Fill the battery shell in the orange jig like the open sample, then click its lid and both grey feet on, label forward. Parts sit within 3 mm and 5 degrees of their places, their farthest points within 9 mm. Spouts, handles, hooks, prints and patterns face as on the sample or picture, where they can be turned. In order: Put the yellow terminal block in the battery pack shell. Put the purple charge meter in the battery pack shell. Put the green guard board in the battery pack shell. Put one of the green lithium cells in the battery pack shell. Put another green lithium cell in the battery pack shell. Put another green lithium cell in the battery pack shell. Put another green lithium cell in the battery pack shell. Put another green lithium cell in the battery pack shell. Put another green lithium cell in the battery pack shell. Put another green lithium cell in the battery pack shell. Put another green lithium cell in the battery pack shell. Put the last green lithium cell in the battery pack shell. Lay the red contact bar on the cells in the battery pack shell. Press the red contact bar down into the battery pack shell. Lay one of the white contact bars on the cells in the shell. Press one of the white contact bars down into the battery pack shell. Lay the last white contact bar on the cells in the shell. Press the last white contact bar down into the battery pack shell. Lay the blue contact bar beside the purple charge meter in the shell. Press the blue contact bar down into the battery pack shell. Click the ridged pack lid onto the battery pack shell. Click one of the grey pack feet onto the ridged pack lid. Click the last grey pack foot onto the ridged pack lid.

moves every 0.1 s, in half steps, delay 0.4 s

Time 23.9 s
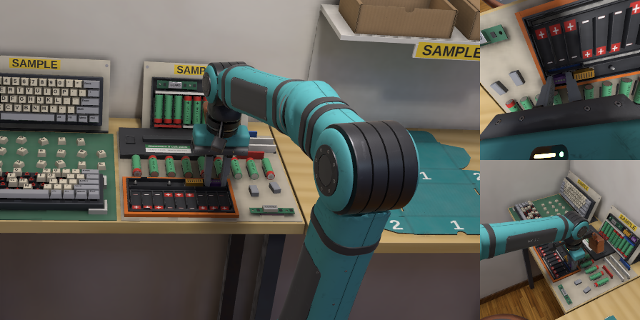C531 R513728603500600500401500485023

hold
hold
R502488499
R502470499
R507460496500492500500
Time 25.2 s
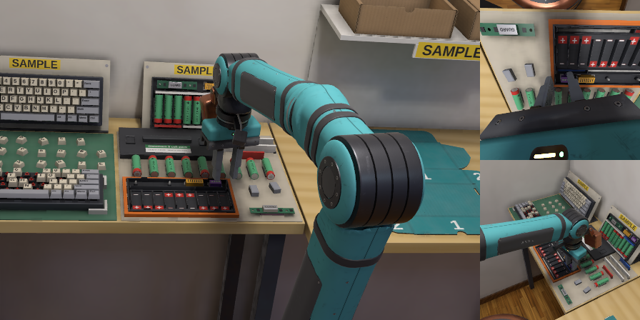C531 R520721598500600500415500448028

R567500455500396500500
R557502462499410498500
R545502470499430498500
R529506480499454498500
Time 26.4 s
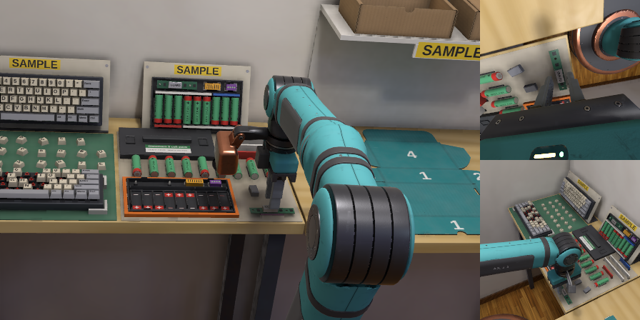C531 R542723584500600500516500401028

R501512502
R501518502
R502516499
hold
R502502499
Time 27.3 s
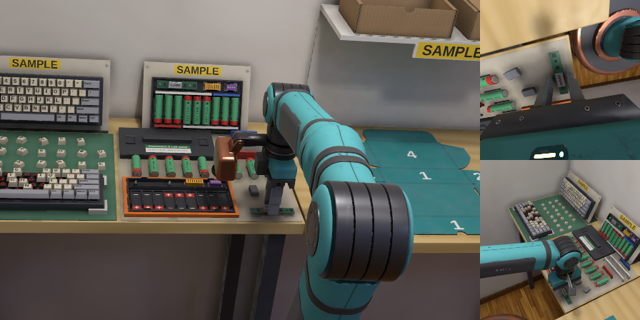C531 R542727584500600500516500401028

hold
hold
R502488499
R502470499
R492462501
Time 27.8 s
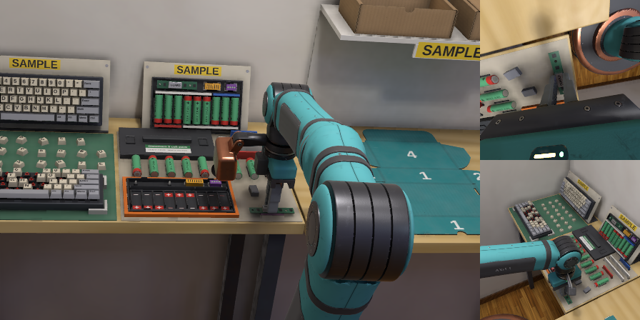C531 R542727584500600500516500401013

R476468504
R449480511
R422486517
R400492522
R388496524501500502500
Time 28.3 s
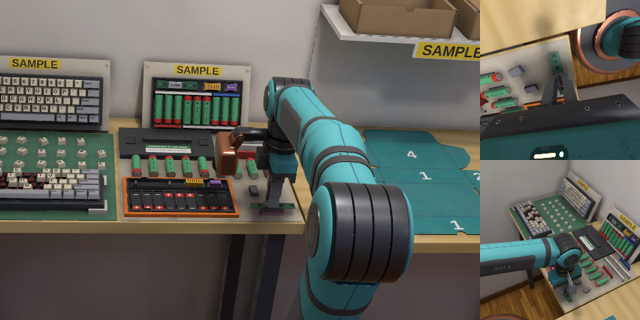C531 R542723584500600500516500401013

R382496526
R380498527
R378498527
R378500527
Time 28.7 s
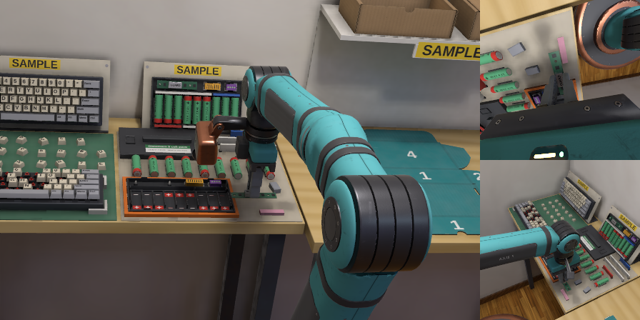C531 R530720587501600500516500401013

R382500524
R385502523
R401504520
R423508517
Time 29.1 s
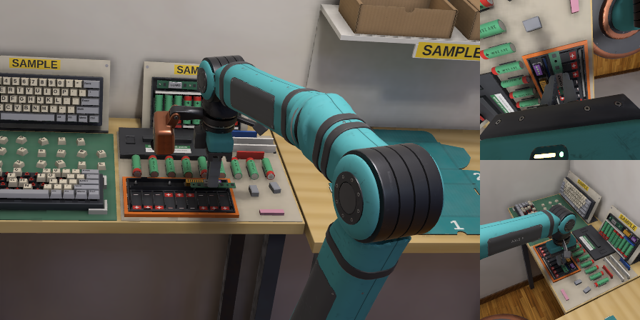C531 R506720593501600500516500401013

R451510510
R477514506
R492514501
R500510500
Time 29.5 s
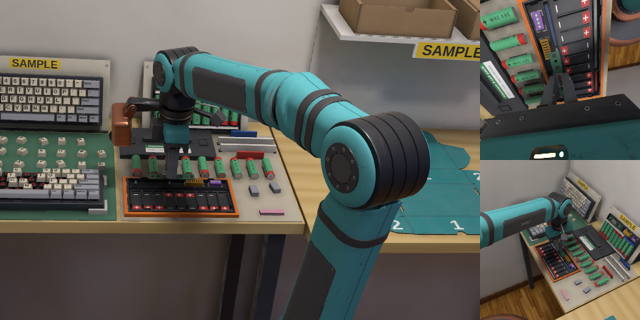C531 R488720597501600500516500401013

hold
hold
R501500497
hold
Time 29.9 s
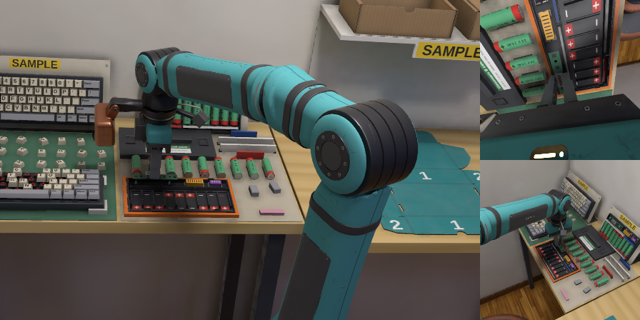C531 R481723598500600500516500401013

hold
R502498499
hold
hold
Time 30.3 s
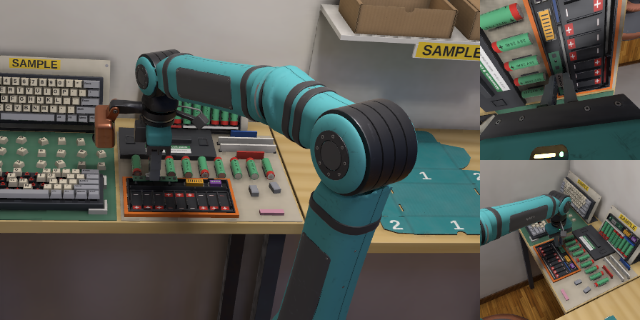C531 R481724598500600500516500401013

R502498499
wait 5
R502502499
R502506499
R502508499
R501508497
R501508497
R501508497
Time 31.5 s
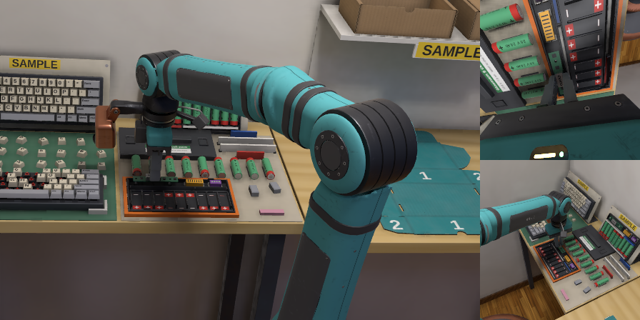C531 R482724598500600500516500401013

hold
hold
R502500499500500500510
R502500499500500500506
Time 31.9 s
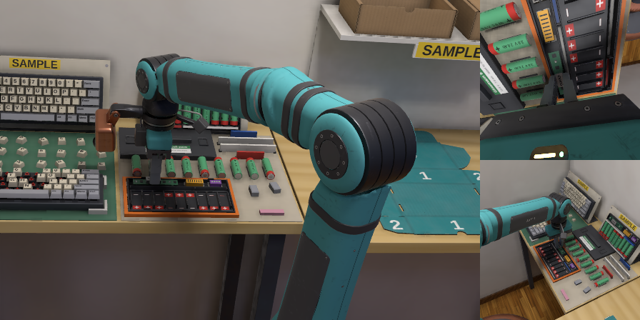C531 R482726598500600500516500401013

hold
hold
R499494498
R499478498
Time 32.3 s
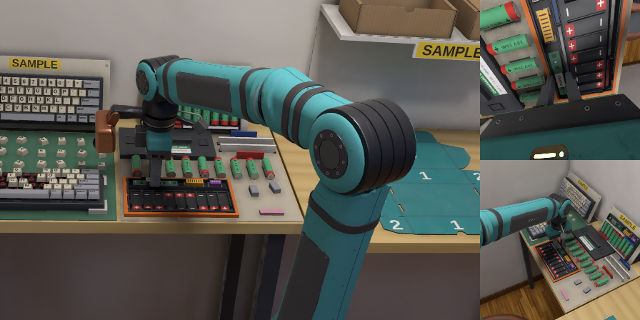C531 R482727598500600500516500401023

R498464501
R494462513
R483474527
R466486551
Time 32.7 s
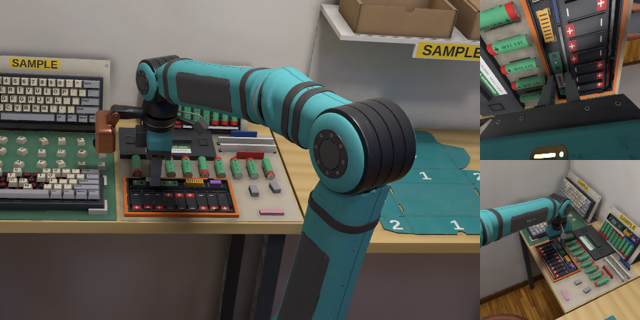C531 R482727598500600500516500401019

R455494568
R456500565
R468504550
R483508527
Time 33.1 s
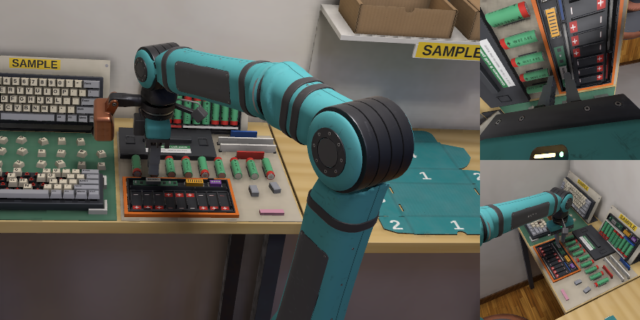C531 R480721601500600500516500401019

R495510510
R500512500
R501508497
hold
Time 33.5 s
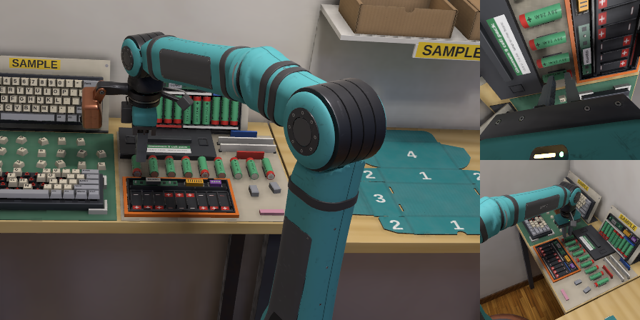C531 R472721613500600500516500401019

R501500497500502500500
hold
hold
hold
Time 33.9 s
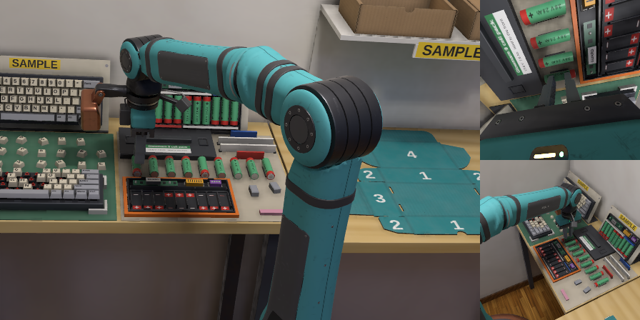C531 R472724613500600500516500401019

R500498500500500500540
R498500501500500500540
R496502501500502500540
R496502499
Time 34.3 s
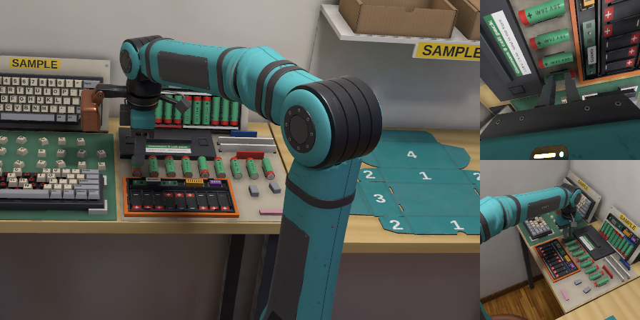C531 R472724613500600500515500401019

R497508499
R499514498
hold
hold
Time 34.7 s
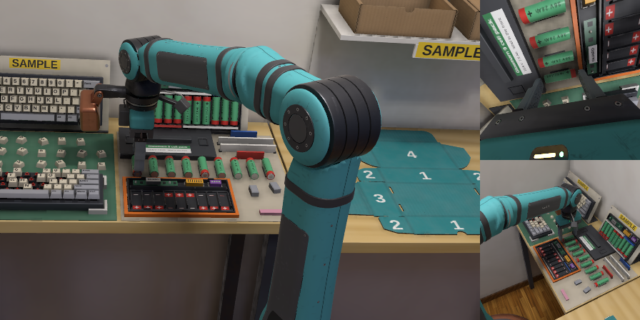C531 R471724613500600500514500401071

hold
R502498499
hold
R502500499501500502460
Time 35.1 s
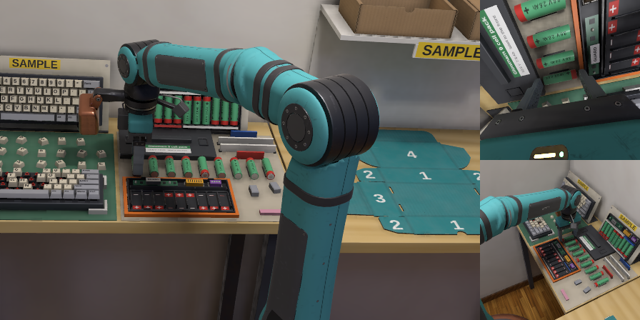C531 R471726613500600500514500401071

R499498498501500502460
R501498497500500500460
R501498497502500499490
R501488497502500499490
R501470497500500500490
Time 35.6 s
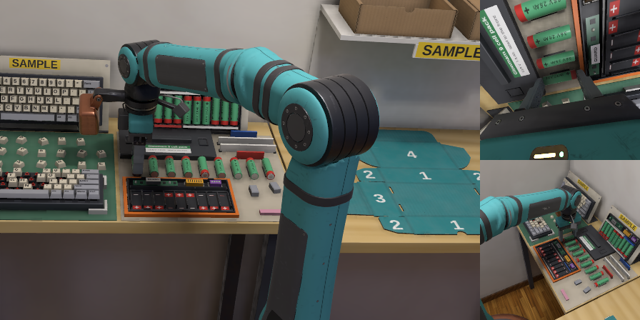C531 R471726613500600500514500401064

R501462489
R504466473
R507478445
R512486414500498500500
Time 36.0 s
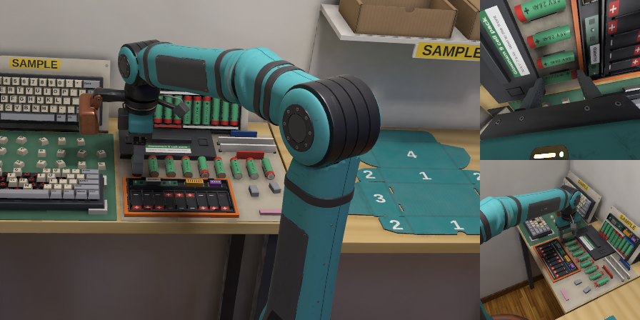C531 R471726613500600501514501401064

R514490394
R514496384
R512500397
R510504417500498500500
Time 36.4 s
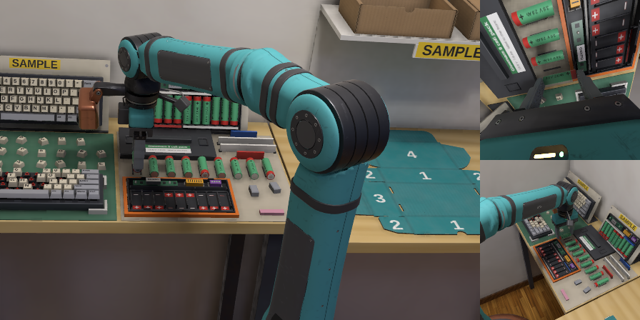C531 R472720605500600500514500401064

R508506447
R504510473
R501512491
R501510497
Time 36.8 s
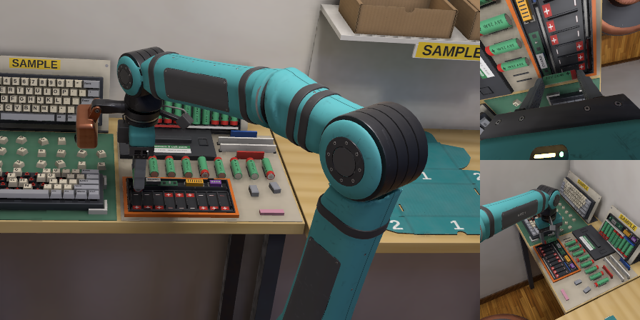C531 R474720588500600501515501401064

R502506499
hold
hold
hold
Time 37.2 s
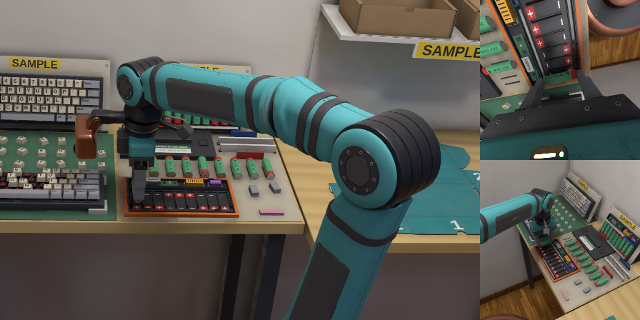C531 R474722583500600500516500401064

R501504497
R501512497
R501516497
R502512499
R502506499
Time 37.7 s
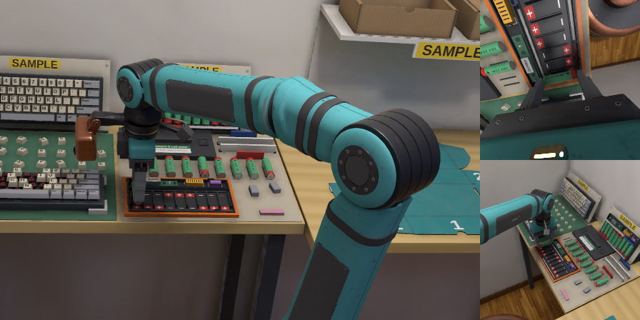C531 R475723583500600500516500401064

hold
hold
R502500499500500500500
hold
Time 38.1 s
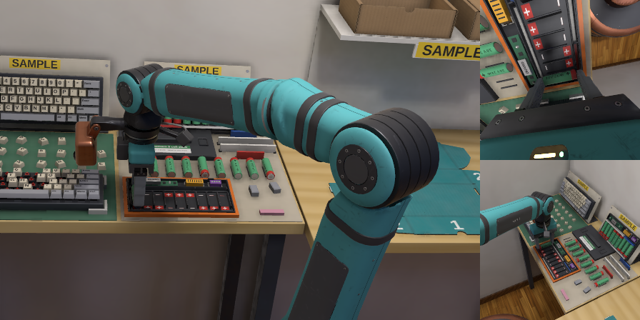C531 R475726583500600500516500401064

R502498499500500500510
R502498499500500500506
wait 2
R501496497
R501480497
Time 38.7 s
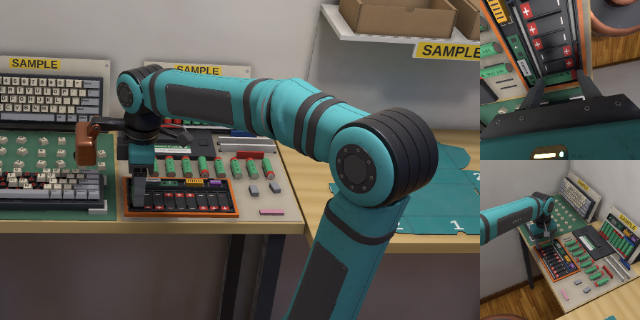C531 R475726583500600500515500401065

R503464501
R506462517
R509472539
R515486571
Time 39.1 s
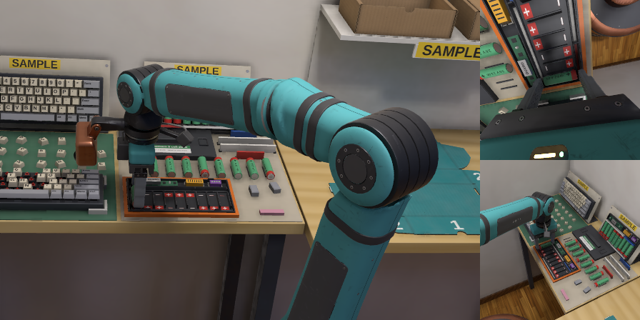C531 R475726583500600500515500401070

R519490597
R524496612
R525500614502498499500
R521506596
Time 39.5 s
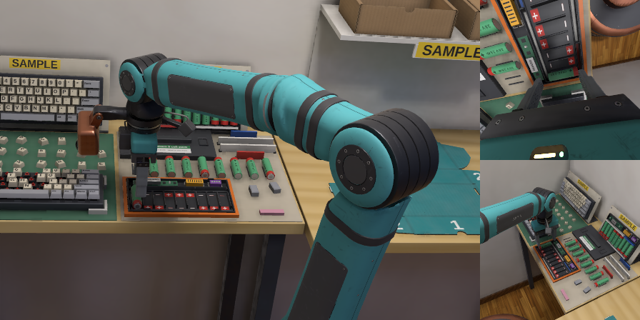C531 R475720586500600500515500401070

R515510571
R508514537
R505514515
R503512501
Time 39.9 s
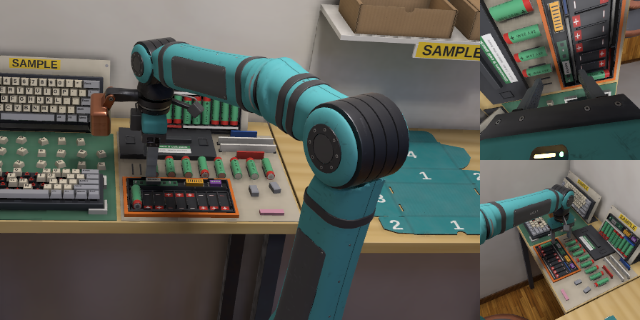C531 R479720605500600499516500401070

R501508497
hold
hold
hold
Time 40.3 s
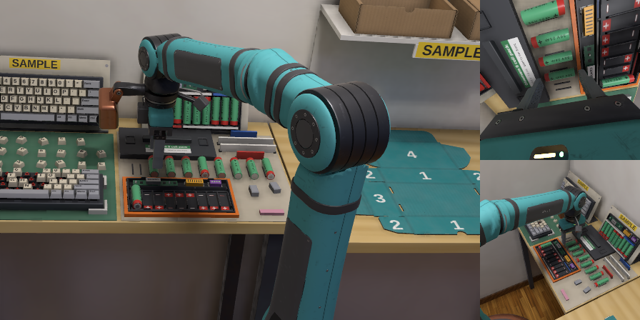C531 R481722614500600500516500401070

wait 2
R496500499
R494504500
R494510500
R498516501
R500512500
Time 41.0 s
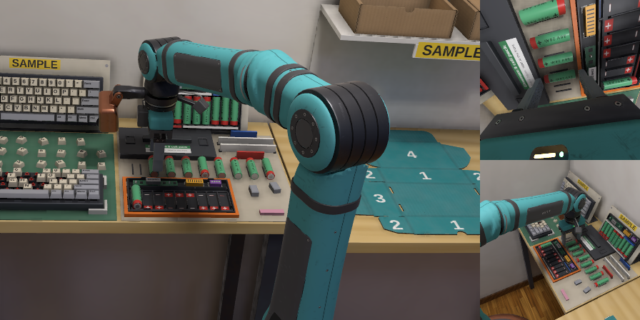C531 R481724614500600500516500401070

hold
hold
hold
R501498497500498500460
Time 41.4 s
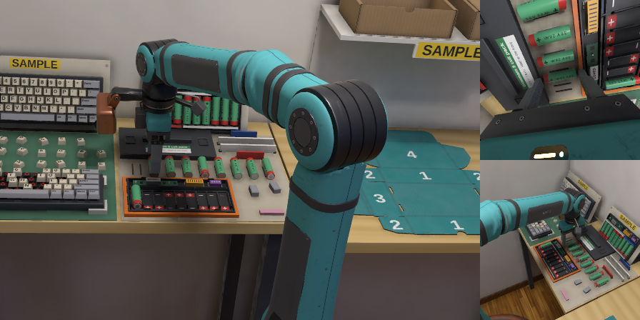C531 R480725614500600500516500401070

R501498497500498500460
R501498497500500500460
R502498499500500500490
R500488500500500500490
R500470500500500500490
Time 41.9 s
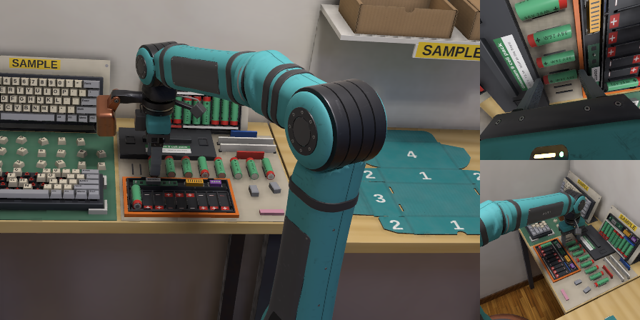C531 R480726614500600500516500401068

R501460496500510500500
R501466489500524500500
R502478480500550500500
R501486472501576502500
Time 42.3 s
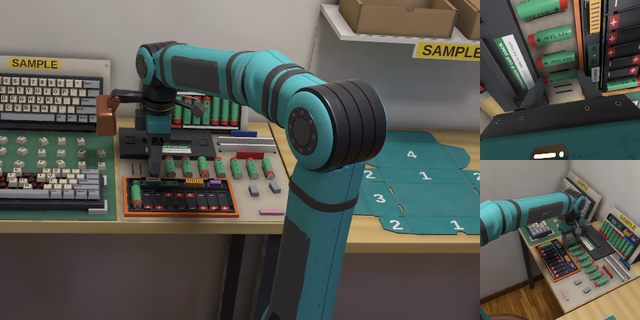C531 R480726615500600500517500401064

R501490466501596502500
R502494461501608502500
R501498460500612500500
R501498460500616500500
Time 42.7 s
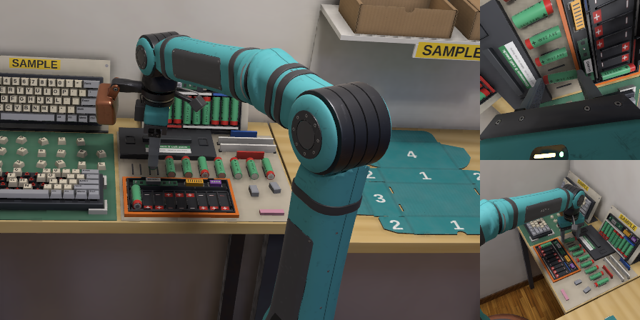C531 R480720612500600500490500400064

R499498460500616500500
R499498460500616500500
R501498458500616500500
R501496458500616500500
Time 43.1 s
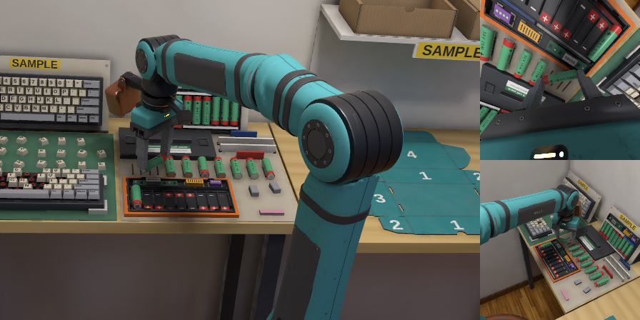C531 R480720606500600500436500423064

R501498460500618500500
R501498460500616500500
R501498460500616500500
R501498460500616500500
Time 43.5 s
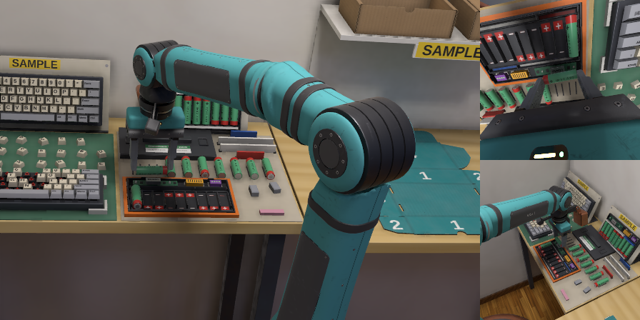C531 R480720599500600500401500486064

R501498460499616503500
R500500462499612503500
R499502466498596501500
R500502475500574500500
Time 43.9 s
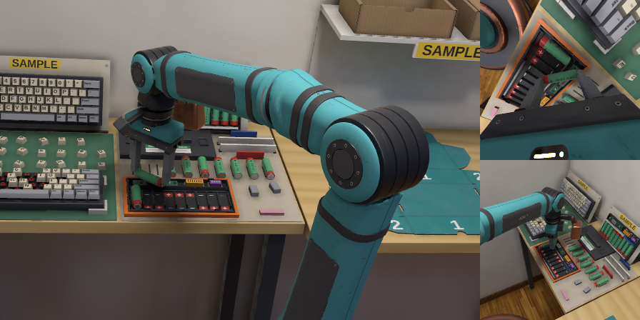C531 R480720592500600501417500556064

R501506483500548500500
R501510491500524500500
R501512496
R502510499
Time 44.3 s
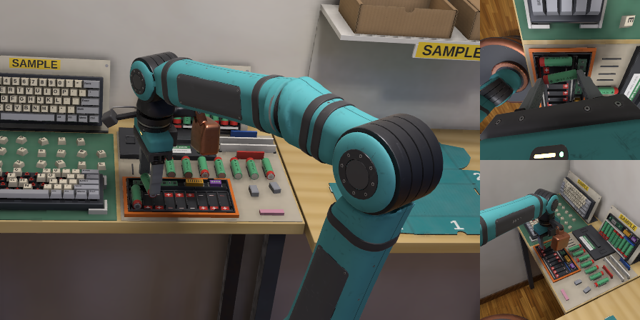C531 R480720585500600500469500595064

R502506499500500500500
hold
hold
hold
